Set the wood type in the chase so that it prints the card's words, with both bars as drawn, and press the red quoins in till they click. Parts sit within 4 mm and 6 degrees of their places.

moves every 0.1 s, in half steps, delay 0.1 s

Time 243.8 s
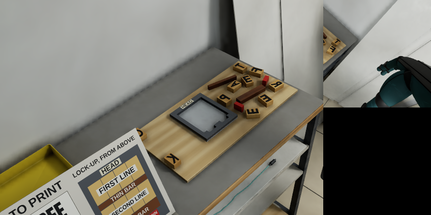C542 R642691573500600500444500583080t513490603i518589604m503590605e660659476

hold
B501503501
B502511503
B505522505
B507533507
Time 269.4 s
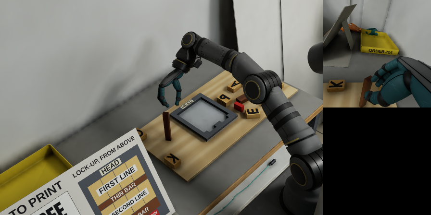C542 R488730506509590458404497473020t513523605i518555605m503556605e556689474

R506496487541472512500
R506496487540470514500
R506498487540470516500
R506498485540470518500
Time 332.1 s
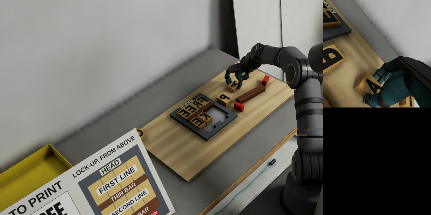C542 R549763565500600500430500571030t512519605i518560605m503561605e585685478

Rt501515497i499491498m500496499
R500492500t501513497
R500484500t501514497i500490498m500495499
R498470498498504500500
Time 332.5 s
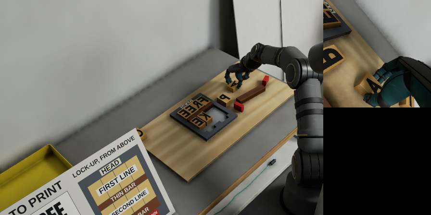C542 R549762565500600500430500571028t512520604i518560605m503561605e585685478

R493460491498512500500
R478456470495536495500
R465460448491562493500
R448470430487588492500
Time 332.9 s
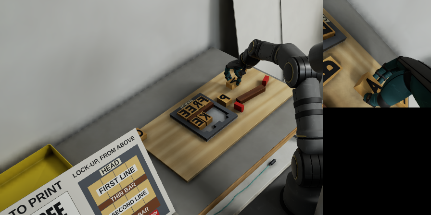C542 R546755561502600497444504583028t512519604i518560605m503561605e578678471

R441482418485604494500
R437490410482616497500
R436494403482624499500
R436498401482626501500
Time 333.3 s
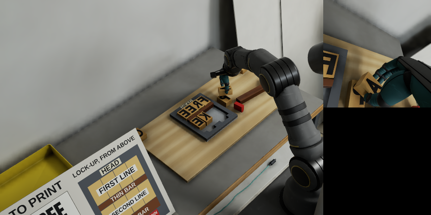C542 R535753545497599485508515598028t512519604i518560605m503561605e557672456

R438502402481624503500
R448504417485604504500
R462504440489576504500
R479504465494544501500
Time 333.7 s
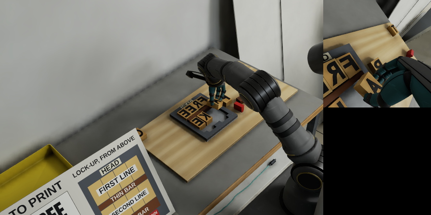C542 R525753529483597482565525572028t512519604i518560605m503561605e546675449

hold
R497502495498506500500
R500500500
hold
hold
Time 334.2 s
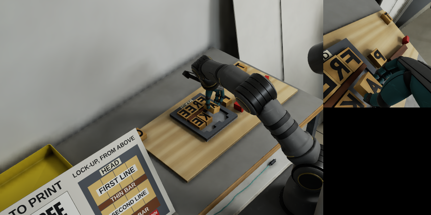C542 R523754527481597482571526565028t512519604i518560605m503561605e544675448

hold
R502508502498500498500
R502518502
R500526502498500498500
R500526502
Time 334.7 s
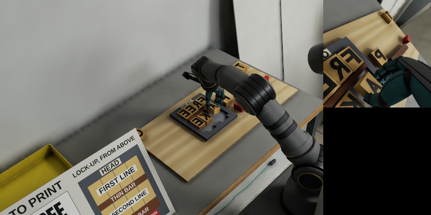C542 R524757527482597482572525565028t512519604i518560605m503561605e544677449

R496522501
R492516501
R492510499
hold
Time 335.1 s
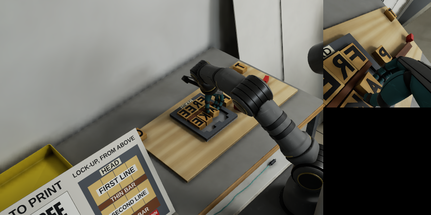C542 R522760527482597481572525565028t512519604i518560605m503561605e542678450

hold
R500500500
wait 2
R500502500t501507499i500495499m500497499
Rt501500500i500499500m500499500
Rt500499500i500501500m500501500
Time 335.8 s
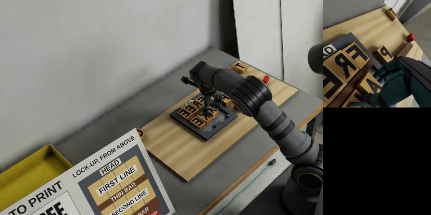C542 R522760527482597482572526565029t512519605i518560605m503561605e542678450

Rt500499500i500502500m500502500
Rt500499500i500503500m500503500
Rt500498500i500503500m500503500
R500496500t500496500i500503500m500503500
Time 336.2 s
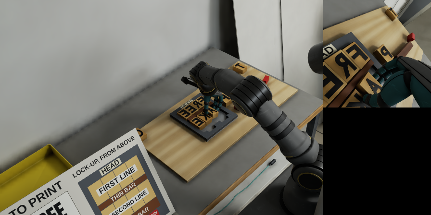C542 R522760527482597481572526565034t512517605i518563606m503564606e542678450

R498490500i500501500m500501500
R488478496502492498500t500491500i500506500m500506500
R471470492503480496500t500489500i500510500m500510500
R438468483505456495500
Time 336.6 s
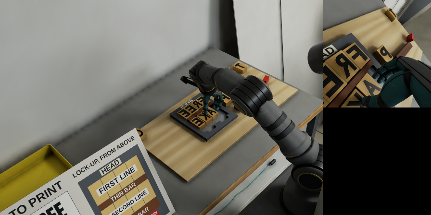C542 R520757526484597482569524568049t512509605i518570606m503570606e542677449

R405470472509436495500
R376478463511416496500
R359488455515404496500
R351496454516398498500
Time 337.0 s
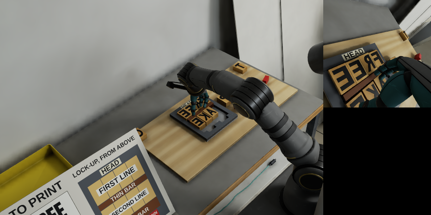C542 R501753521496598483531518593058t512504605i518575606m503575606e541676443

R350500451516396500500
R350504451516396502500
R352508452516398504500
R363510455513404508500
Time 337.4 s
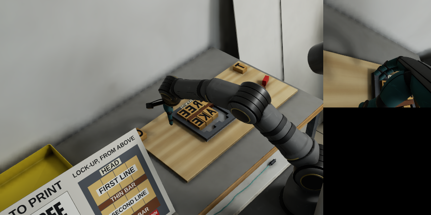C542 R474754512504600493468508595059t512503605i518575606m503575606e539678442

R380510462511416510500
R411510473507436509500
R442508483505458509500
R471504494501478506500
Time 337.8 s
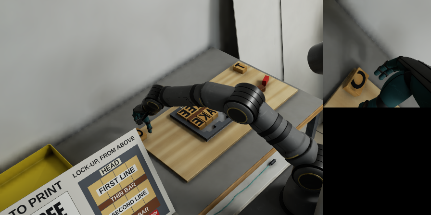C542 R456755506501600500431501573059t512503605i518575606m503575606e537682448

R490502499
hold
R502500500500500500500
hold
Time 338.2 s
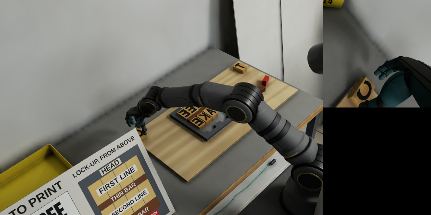C542 R455756506500600500428500570059t512503605i518575606m503575606e537682449

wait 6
R504512503
R503526505500502500500
R503534505
R502532502t500502500i500498500m500497500
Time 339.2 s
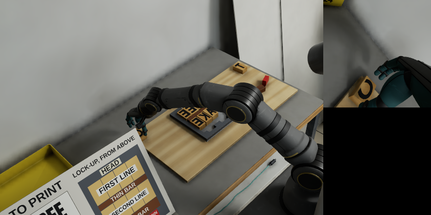C542 R455759506500600500429500570059t512503605i518575606m503575606e536684449

R502522500t500504500i500496500m500495500
R502512500
R500504502t500504500i500496500m500495500
Rt500504500i500496500m500495500
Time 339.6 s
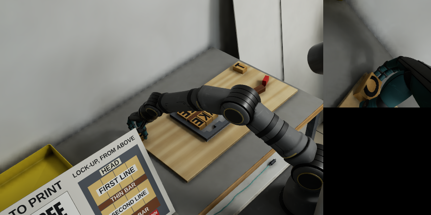C542 R455762506500600500429500570051t512507605i518571606m503570606e535685449

Rt500504500i500495500m500495500
R502500500t500499500i500495500m500500499
Rt500501500i500499500m500499500
R502498500t501508499i499497499m500497499
R502492500t501514499i499494499m500495499
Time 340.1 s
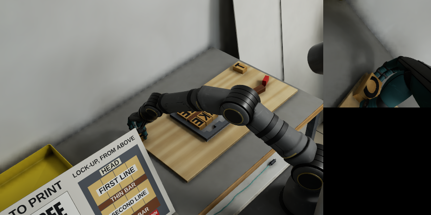C542 R455763506500600500429500570047t513508605i518567605m503568605e535685449

R502482500t501515499i499492499m500495499
R504470503t500515499i500490499m500493499
R511458506500500502500
R532454513
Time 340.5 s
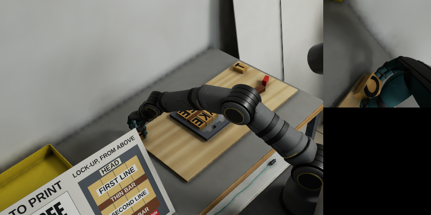C542 R455759506500600500429500570045t513509605i518567605m503567605e537683449

R558458521i500491499
R592470532502502500500
R621484542502502502500
R642492550502504502500
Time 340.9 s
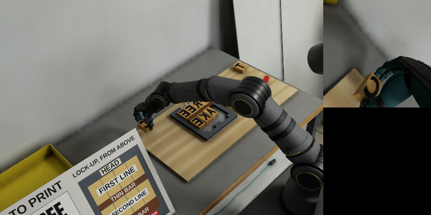C542 R469753511499600501430498571045t512509605i518566605m503567605e547674449

R652498553502504502500
R654498553
R656500554502502500500
R654502553502502502500
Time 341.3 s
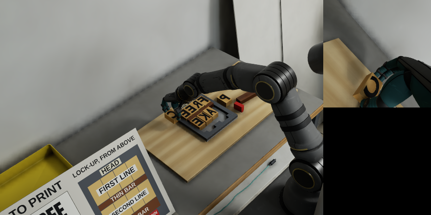C542 R493752520497600502431497572045t512509605i518566605m503566605e563667452

R652506553502504502500
R640506549502504502500
R623506545
R590506534502502500500
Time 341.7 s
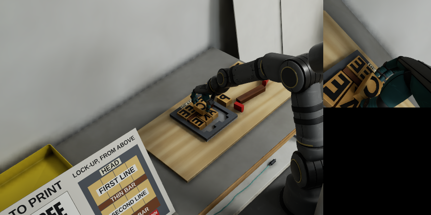C542 R519753528496600504432494573045t512509605i518566605m503566605e579665455

R561504523
R531502511
R514502504
hold
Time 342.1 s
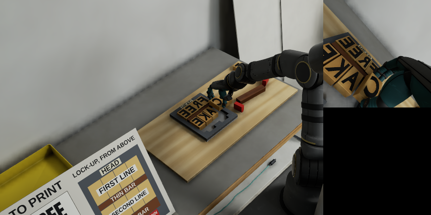C542 R529754532496600505433494574045t512509605i518566605m503566605e584666456

hold
hold
R500506502
R498512502498500498500
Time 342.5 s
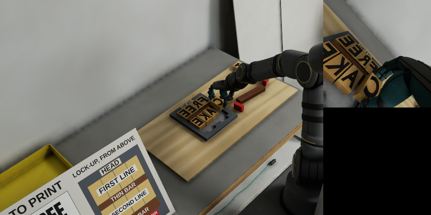C542 R529755532496600505433494574045t512509605i518566605m503566605e584666457

R498516502
R496516501500498498500
R494510499
R490506497
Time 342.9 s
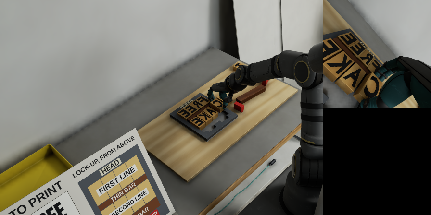C542 R529757532497600504432495573045t512509605i518566605m503566605e583667458

R487500494
R487500492
R493502495504500503500
R500504498507500507500
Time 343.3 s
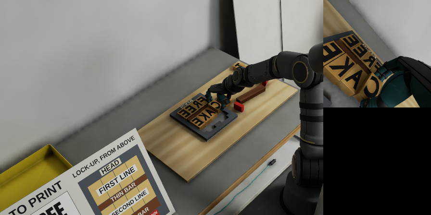C542 R527757531497600505432494573045t512509605i518566605m503567605e582667458

R504506499507500507500
R504508499507500507500
R502510498505500505500
R502510500505500505500
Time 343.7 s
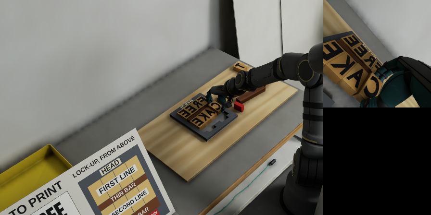C542 R527759531492599510433488573045t512509605i518566605m503567605e587668459

hold
R500502500502500502500
hold
hold
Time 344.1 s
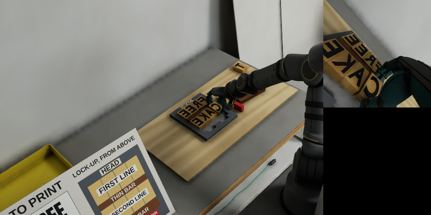C542 R527760531491599511433486573045t512509605i518566605m503567605e589668460

hold
R500502500t500508500i500496500m500497500
R500504500t500499500i500499500m500499500
Ri500501500m500501500
Rt500499500i500502500m500502500
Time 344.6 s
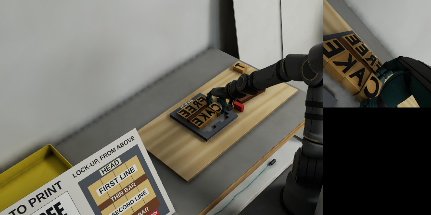C542 R527760531491599511433486573048t512506605i518567605m503567605e589669461

Rt500499500i500503500m500503500
Rt500498500i500503500m500503500
R500494502t500497500i500503500m500505500
R502488502t500498500m500503500
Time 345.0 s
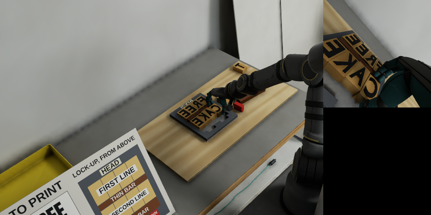C542 R527760531491599511433486573054t512504605i518571605m503572605e589669460

R515478510500502500500i500503500m500503500
R532472519498504498500t501501500i500497500m500497500
R559468535495508495500t501507500i500495500m500495500
R584470549491510493500t501510500
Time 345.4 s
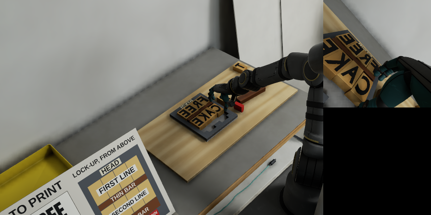C542 R534755535493599510435488575048t513507605i518568605m503569605e590667458

R602480560489514492500t500510500i500495500m500495500
R610492565489514492500t500503500i500495500m500495500
R610504565489514492500t500503500m500495500
R604512562491514493500m500499500
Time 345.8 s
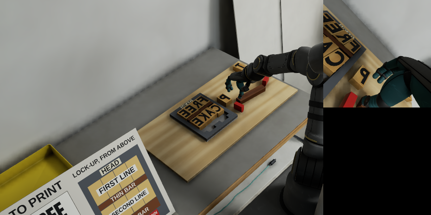C542 R553754546498600503441496581037t513514605i518563605m503563605e593669460

R584516549493512495500t500508499i500496499m500498499
R557514535494508497500t500501500i500499500m500499500
R532508519
Rt500498500
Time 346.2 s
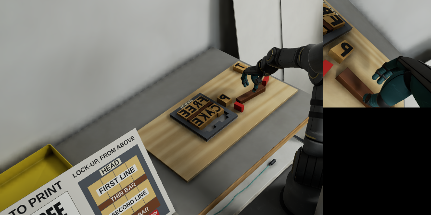C542 R563756552499600500445500583033t513517605i518562605m503562605e595672464

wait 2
R498500500
hold
R496500499
hold
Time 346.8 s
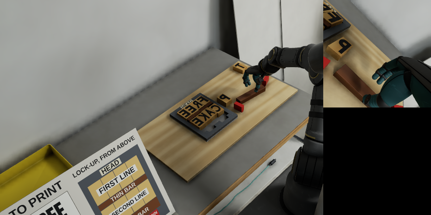C542 R563756552500600500445500583033t513516605i518562605m503562605e595672464

hold
hold
R498514500
R500528500500500498500
R500536500
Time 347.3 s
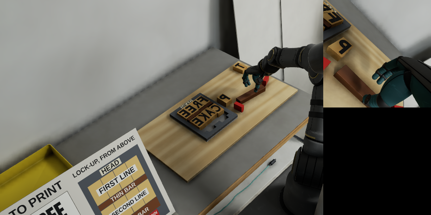C542 R563758552500600500445500583033t513516605i518562605m503562605e595673465

R500532502t500503500i500497500m500497500
R498522500t500505500i500495500m500495500
R500512500t500505500i500495500m500495500
R500504500t500505500i500494500m500494500
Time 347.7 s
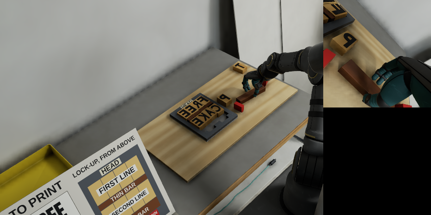C542 R563763552501600500445500583025t513520605i518558605m503558605e596675467

Rt500504500i500494500m500494500
Rt500501500i500499500m500499500
Rt500506499i499497499m500499499
Rt501512497i499494498m501498498
Rt501514496i499492497m501496498
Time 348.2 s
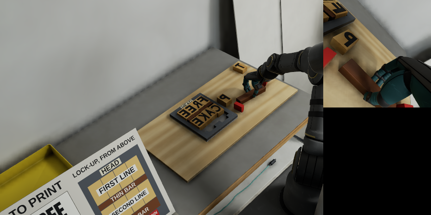C542 R563763552501600500445500583020t513523604i517555605m504556605e596675467

R500494502
R498484502t501514496i500490497m500494498
R498470500500498500500
R496458497500494500500
R493454493500482500500
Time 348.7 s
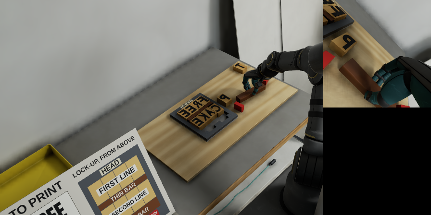C542 R563758552501600500443500582020t513523604i518555605m504555605e596673465

R487458490500470500500
R481472481500450500500
R472484474500432500500
R463494466500410502500
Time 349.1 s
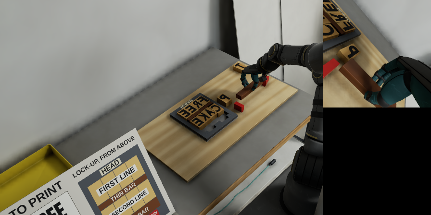C542 R560753549501600500423500564020t513523604i518555605m504555605e600674465

R457498461500394502500
R452500456498382502500
R449500452498376500500
R447500450498372500500
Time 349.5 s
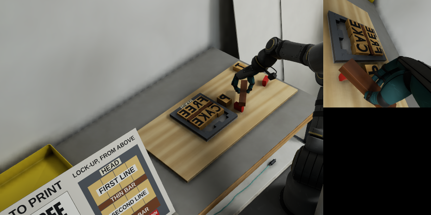C542 R552752541500600500400500501020t513523604i518555605m504555605e603684473

R447500450500372500500
R447502450500370500500
R447502450498370500500
R445502449498370498500
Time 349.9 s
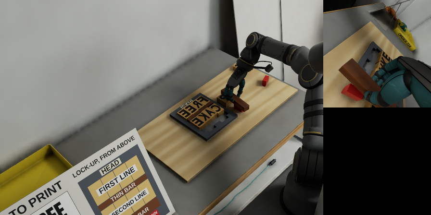C542 R541753531499600501437500422020t513522604i518555605m504555605e592694483

R445500449498372498500
R445500449500372498500
R447502450500374498500
R451504452500382498500
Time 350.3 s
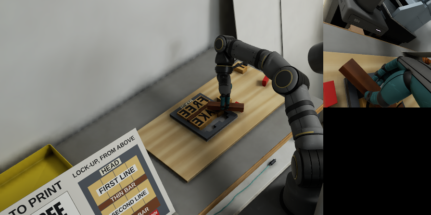C542 R533753523499600501501501400020t513523604i518555605m504555605e574700485

R454506457500392498500
R463506464500412498500
R470508471500430498500
R481506481500450498500
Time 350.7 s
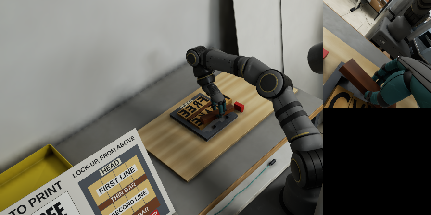C542 R526754516500600500559500419020t513523604i518555605m504555605e565699483

R488506488500468500500
R495502493500484500500
R498500498
hold
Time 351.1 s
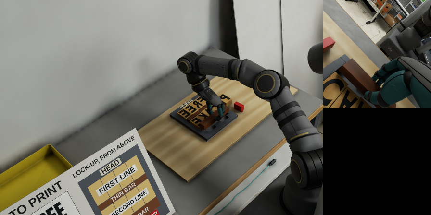C542 R524755515500600500568500426020t513523604i518555605m504555605e563698482

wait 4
R502498500
hold
hold
R504506501498498500500
R504512499498496498500
